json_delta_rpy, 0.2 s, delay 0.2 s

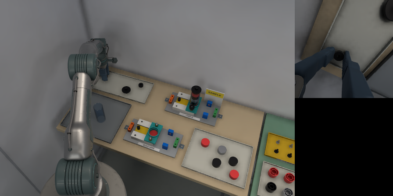R 624 405 16, 0 0 -100, -90 -43 0, 27. Base. Camera -148 -421 1261, 50 35 -79, 55 -84 -2

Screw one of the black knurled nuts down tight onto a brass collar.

{"arm": {"position": {"x": -2.1, "y": -6.8, "z": 21.0}, "grip": 0.00}}
